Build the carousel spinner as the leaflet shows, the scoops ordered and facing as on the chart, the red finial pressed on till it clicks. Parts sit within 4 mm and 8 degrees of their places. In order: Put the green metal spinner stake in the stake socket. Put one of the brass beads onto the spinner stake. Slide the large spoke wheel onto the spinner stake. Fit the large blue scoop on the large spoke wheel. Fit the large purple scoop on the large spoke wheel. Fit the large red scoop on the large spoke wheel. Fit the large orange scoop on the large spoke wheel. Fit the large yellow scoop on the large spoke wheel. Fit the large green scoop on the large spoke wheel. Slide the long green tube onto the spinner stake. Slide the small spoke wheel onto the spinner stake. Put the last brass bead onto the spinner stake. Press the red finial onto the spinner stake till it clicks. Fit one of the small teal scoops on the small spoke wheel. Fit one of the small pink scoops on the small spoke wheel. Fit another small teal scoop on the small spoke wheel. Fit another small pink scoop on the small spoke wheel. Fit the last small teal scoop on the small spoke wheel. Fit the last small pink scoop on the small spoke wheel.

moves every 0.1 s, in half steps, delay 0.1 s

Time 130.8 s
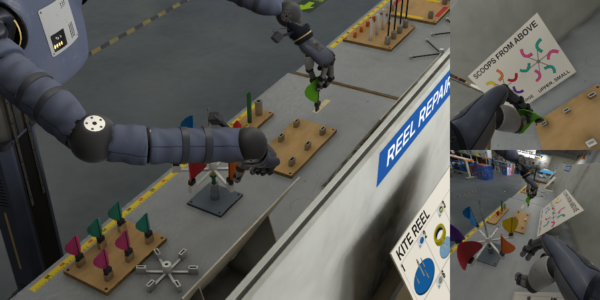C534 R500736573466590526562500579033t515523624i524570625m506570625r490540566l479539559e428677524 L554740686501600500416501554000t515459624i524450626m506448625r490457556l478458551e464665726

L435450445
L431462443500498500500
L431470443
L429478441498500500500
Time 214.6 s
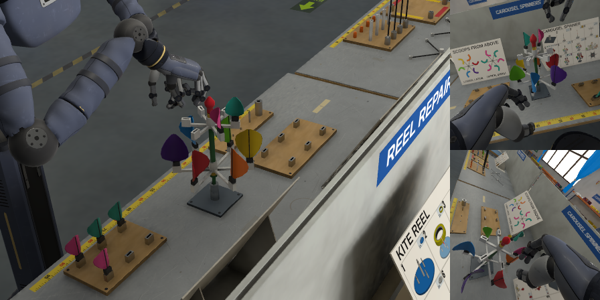C534 R467700596506600502596494526017t515531625i524563626m506562625r490540566l479539559e395682528 L445736660484591461408500540033t515477625i523430625m506429625r490459566l478461560e392656749

R420560481500532502500
R426560483500532502500
R430564483500532504500
R432568483498532504500
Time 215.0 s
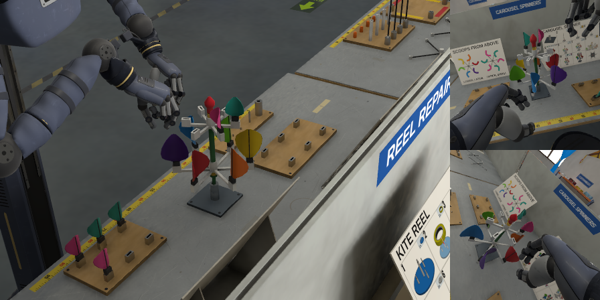C534 R449713592504600501600496502016t515531625i524563626m506562625r490540566l479539559e376688528 L445736660484591461408500540033t515477625i523430625m506429625r490459566l478461560e392656749

R432574483498532502500e422504507
R434576483500534502500e426500509
R438578485500532502500e432502513
R444578487500530502500e440502519
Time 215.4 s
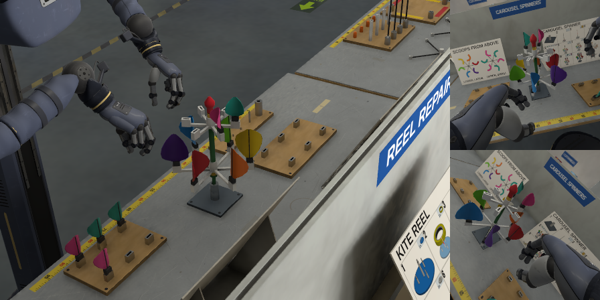C534 R435728588502600501597498477016t515531625i524563626m506562625r490540566l479539559e359689530 L445736660484591461408500540033t515477625i523430625m506429625r490459566l478461560e392656748

R452580487500530502500e450504525
R458582488500532502500e462506528
R468582492500528502500e474508532
R478576494500524502500e484508532
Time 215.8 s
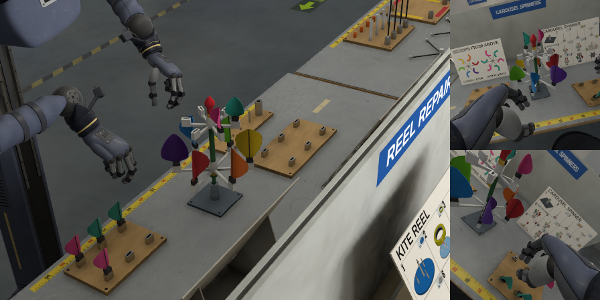C534 R424746586501600501589499455016t515531625i524563626m506562625r490540566l479539559e348690535 L445736660484591461408500540033t515477625i523430625m506429625r490459566l478461560e392656749

R488554496500516502500e494508524
R494530498
R500510500500502500500
R500502500
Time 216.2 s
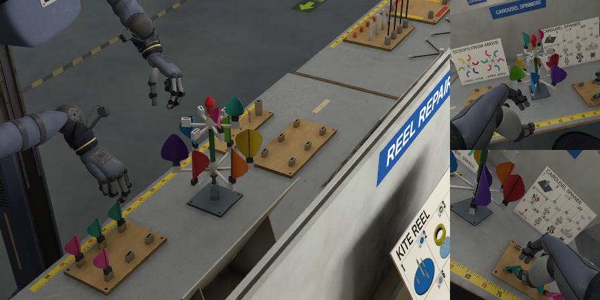C534 R420758585500600501583500445016t515531625i524563626m506562625r490540566l479539559e346691540 L445736660484591461408500540033t515477625i523430625m506429625r490459566l478461560e392656749

R500500500
hold
R500502500
R500510498
R500522498
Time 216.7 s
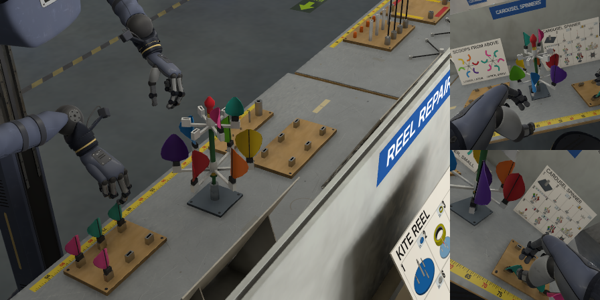C534 R420758585500600501583500444016t515531625i524563626m506562625r490540566l479539559e346691540 L445736660484591461408500540033t515477625i523430625m506429625r490459566l478461560e392656749

R500534496
R500542496
R500534498
R500520500
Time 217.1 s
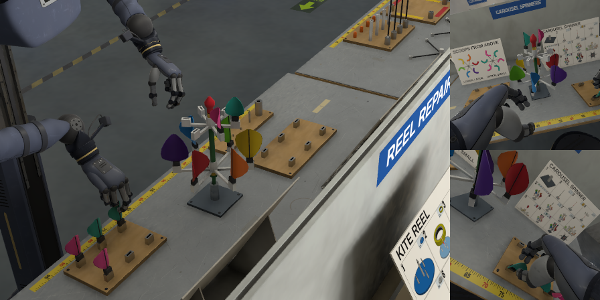C534 R420765584500600501583500444016t515531625i524563626m506562625r490540566l479539559e346692541 L445736660484591461408500540033t515477625i523430625m506429625r490459566l478461560e392656749

R500508500
hold
hold
Rt500507500i500494500m500495500
hold
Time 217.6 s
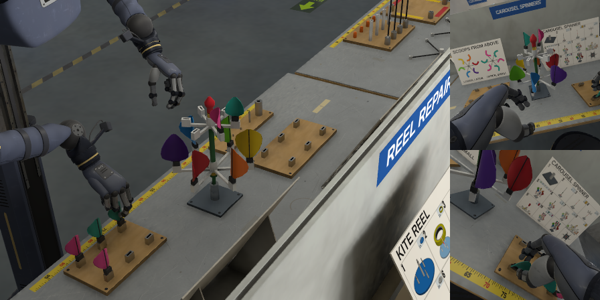C534 R420768584500600501583500444016t515531625i524563626m506562625r490540566l479539559e347692542 L445736660484591461408500540033t515477625i523430625m506429625r490459566l478461560e392656749

Rt500507500i500493500m500495500
Rt500506500i500493500m500495500
Rt500506500i500494500m500495500
Ri500495499m500494499
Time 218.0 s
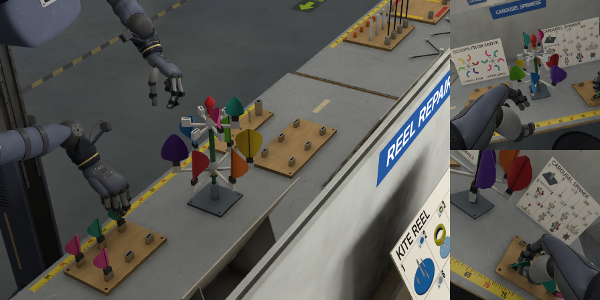C534 R420768584500600501583500444002t515539625i524555626m506556626r490540566l479539559e347692542 L445736660484591461408500540033t515477625i523430625m506429625r490459566l478461560e392656749

Rt500505498i499496498m500499499
Rt501510496i499495498m500498498r500500498l500500498
Rt502514494i498494497m499496497r500500497l501500497
Rt501512495
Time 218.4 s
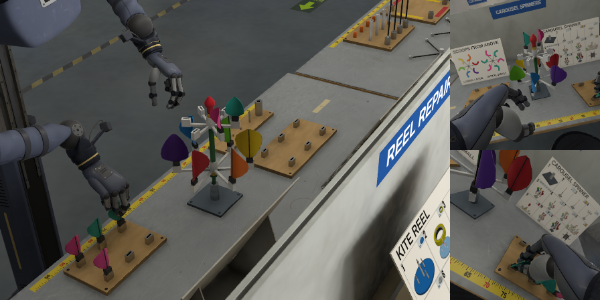C534 R420768584500600501583500444000t515541625i524552626m507554625r490540566l479539559e346692542 L445736660484591461408500540033t515477625i523430625m506429625r490459566l478461560e392656749

Ri498493497r500500497l501501497
R500496500t502515494i497491497m500493497r500500497
R500486500t503517494l500500498
R500470500r500500497l500500498e500496492
